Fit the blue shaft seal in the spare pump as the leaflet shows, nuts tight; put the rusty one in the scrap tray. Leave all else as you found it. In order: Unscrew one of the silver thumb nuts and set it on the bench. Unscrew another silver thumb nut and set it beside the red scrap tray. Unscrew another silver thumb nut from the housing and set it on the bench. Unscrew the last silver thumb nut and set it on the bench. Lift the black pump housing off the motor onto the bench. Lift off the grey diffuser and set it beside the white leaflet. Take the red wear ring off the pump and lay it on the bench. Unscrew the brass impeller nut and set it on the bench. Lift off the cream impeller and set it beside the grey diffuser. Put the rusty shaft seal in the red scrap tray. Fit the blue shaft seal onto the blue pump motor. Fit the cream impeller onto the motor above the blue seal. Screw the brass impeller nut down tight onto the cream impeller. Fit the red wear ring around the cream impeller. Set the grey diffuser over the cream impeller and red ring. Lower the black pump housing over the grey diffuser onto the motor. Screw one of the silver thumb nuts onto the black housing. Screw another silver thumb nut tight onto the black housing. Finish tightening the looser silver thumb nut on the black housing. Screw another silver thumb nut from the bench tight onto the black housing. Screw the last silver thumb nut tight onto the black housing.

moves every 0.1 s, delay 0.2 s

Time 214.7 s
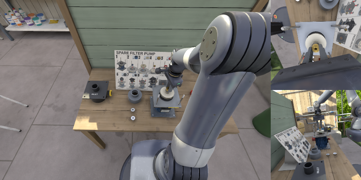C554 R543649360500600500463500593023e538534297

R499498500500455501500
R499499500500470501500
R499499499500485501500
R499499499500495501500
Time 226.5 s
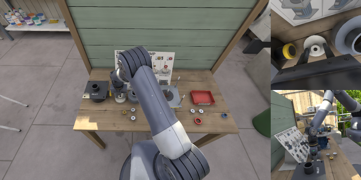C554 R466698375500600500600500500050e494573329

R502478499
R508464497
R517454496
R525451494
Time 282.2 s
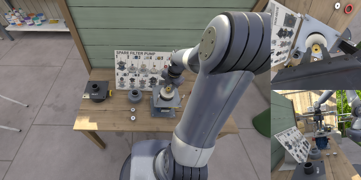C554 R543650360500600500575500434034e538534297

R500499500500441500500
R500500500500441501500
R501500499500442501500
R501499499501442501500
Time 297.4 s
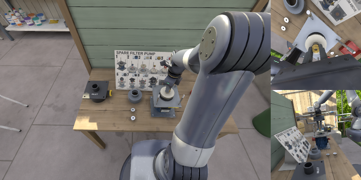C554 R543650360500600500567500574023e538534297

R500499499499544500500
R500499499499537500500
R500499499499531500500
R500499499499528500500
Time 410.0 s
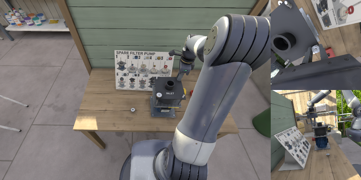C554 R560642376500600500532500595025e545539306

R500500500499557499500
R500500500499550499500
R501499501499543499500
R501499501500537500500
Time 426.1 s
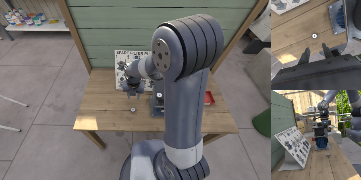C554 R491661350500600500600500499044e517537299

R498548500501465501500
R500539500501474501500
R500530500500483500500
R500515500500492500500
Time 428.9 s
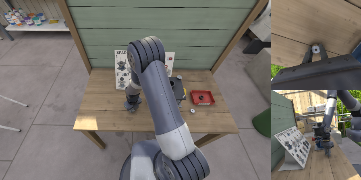C554 R490702350500600500580500559025e503562326

R501498499
R501489499500499500500
R501478500500495500500
R503464501500485500500
R506452502500474500500
R509446505500466500500
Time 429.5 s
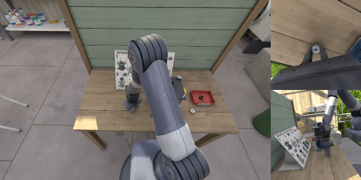C554 R490697350500600500578500562025e504559323

R512447507500461500500
R515450509500459500500
R517453510500458500500
R519457512500458500500
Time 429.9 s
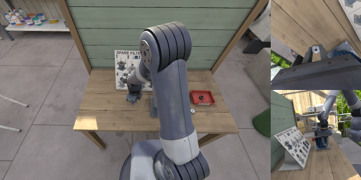C554 R493675353500600500540500592025e513544311

R520458513500457500500
R522460514500457500500
R524462515500458500500
R527461518501458500500
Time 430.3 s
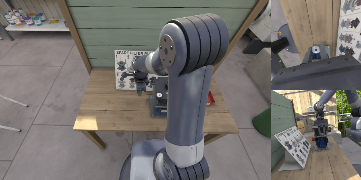C554 R501655358500600500477500597025e522537301

R529461519501458500500
R532464521500460500500
R534468523500462500500
R531478521500470500500
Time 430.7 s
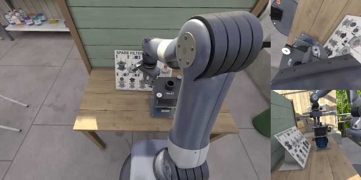C554 R513637366500600501424499565025e528534295

R525492516500480500500
R514510508500489500500
R506521503501495500500
R501520500
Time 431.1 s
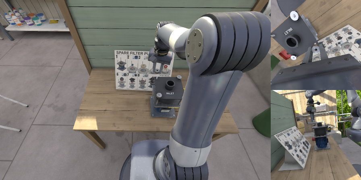C554 R525628375500600500403500525025e532534298

R500513499
R500506499500500500500
hold
hold
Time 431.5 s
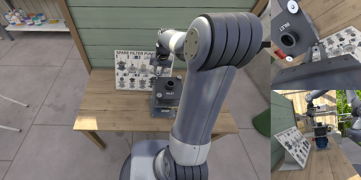C554 R527636376500600500402500521025e533536302

hold
R500500499
R499502499
R499503499
R500504499
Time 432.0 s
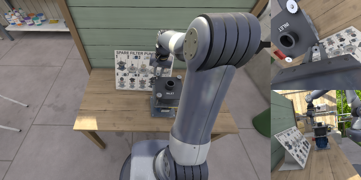C554 R527637376500600500402500521025e532536302

R501504499
R501503499
hold
hold
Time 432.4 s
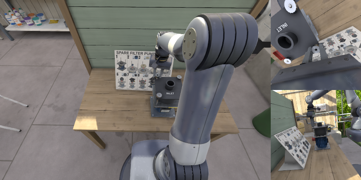C554 R526639376500600500402500521025e532537303

hold
R500499499500505500500
R500500499500513500500
R500501500500524500500
R500501500500536500500
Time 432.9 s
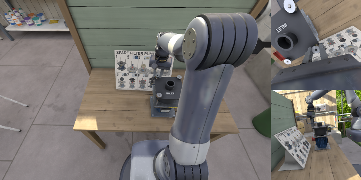C554 R526639376500600500403500524025e532537303

R500500500500543500500
R500500499500545500500
R500501499500545500500
R500501500499546500500
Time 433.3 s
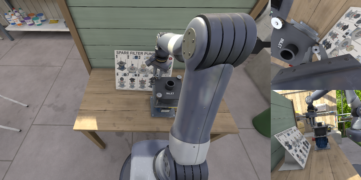C554 R526640376500600500426500568025e532537303

R501501500499545500500
R501500500500545500500
R500500500500545500500
R500501500500546500500
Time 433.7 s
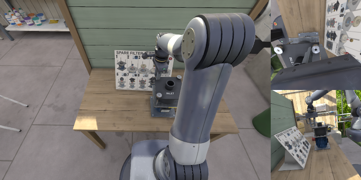C554 R526640376500600500486500599025e532537304

R501501500500545500500
R501501500500546500500
R501500501500545500500
R501501501500545500500
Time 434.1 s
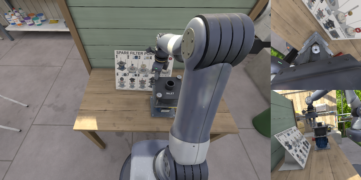C554 R526641376500600500552500585025e532537304

R501501501500546500500
R501501500500545500500
R501502500499545500500
R501501500499545500500
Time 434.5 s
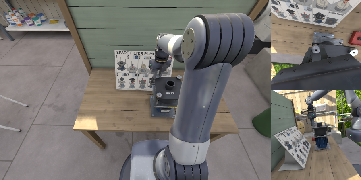C554 R526641377500600500595500532025e532537304

R501501500499546500500
R502501500499546500500
R502501500500544499500
R502502500500545499500
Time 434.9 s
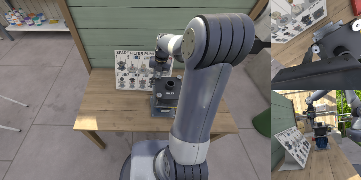C554 R527641377500600500593501463025e532537304

R502502500499546500500
R502501499499545500500
R501501499499545499500
R501501499499545499500
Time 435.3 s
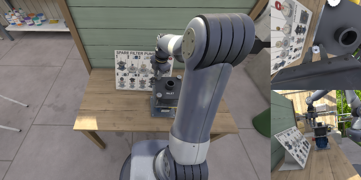C554 R527641377499600501549501413025e533537304

R501502499499545500500
R501501499499546500500
R501501499499545500500
R501502499499546500500
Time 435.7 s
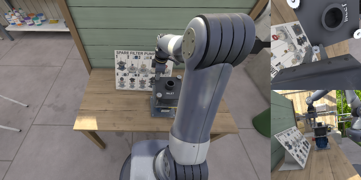C554 R527641376499600501482501402025e532537304

R501501499499545500500
R501501499499541500500
R501501499499533500500
R501502499499521500500
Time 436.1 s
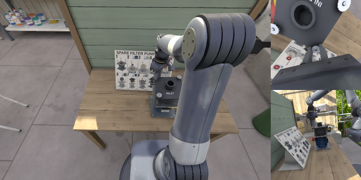C554 R527641376500600501424501435025e532537304

R501502499499509500500
hold
hold
R501500500500500500500
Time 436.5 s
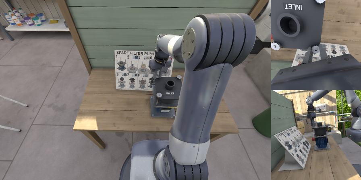C554 R527641376500600501406501465025e532537304

hold
hold
hold
R501499500500500500500
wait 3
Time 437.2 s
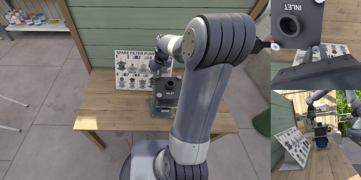C554 R527641376500600501406501466025e532537304

R501500499499489500511
R501501499499476500500
R501502499499461500500
R500501499500449501500
R500500499500443501500
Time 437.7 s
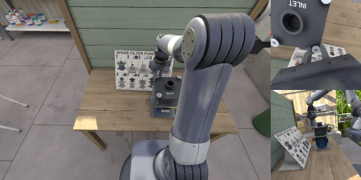C554 R527641376500600501413500450035e532537304

R501499499500441500500
R501499499500441500500
R500499499500441501500
R500500499500442501500
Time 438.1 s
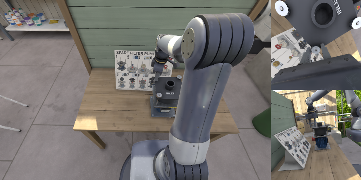C554 R527642376500600500478500402036e532538304

R501500499500442501500
R501500499501442501500
R500499500501440501500
R500499500500441500500
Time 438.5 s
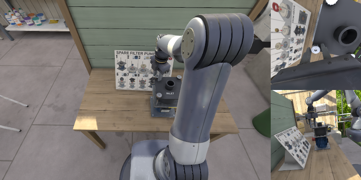C554 R527642376500600499561500421036e532538305

R501500499500441500500
R501500499500442501500
R500499499501442501500
R500499500501441501500
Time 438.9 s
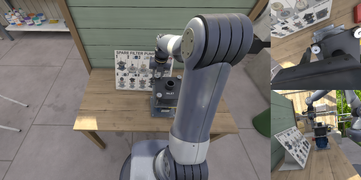C554 R527642376500600499600500500036e532538305

R501499499500441501500
R501500499500442501500
R500500500501441501500
R500499500501441501500
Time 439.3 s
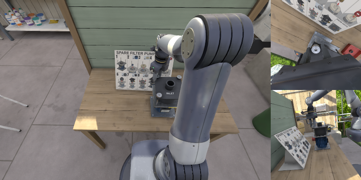C554 R527642376499600499563501577036e532538305

R501499499501441500500
R501499499500442500500
R500499499500442501500
R500500500500441502500
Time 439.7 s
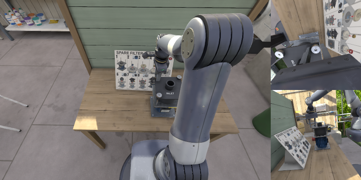C554 R527642376500600499479501598036e532538305

R501500499501444501500
R501500499501457501500
R500499499500473501464
R500499500500495500500
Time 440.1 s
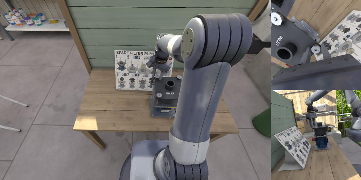C554 R527642376500600499411500546036e532538305

R501499500500517499500
R501499499500538499500
R501500499500552499500
R501500499499558499500
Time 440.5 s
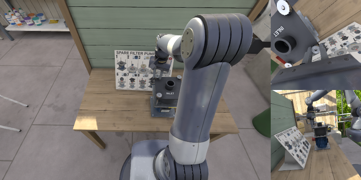C554 R527642376500600499407500536026e532538305

R501500499499558499500
R501500499499558498500
R501500499499558498500
R500500499498559499500
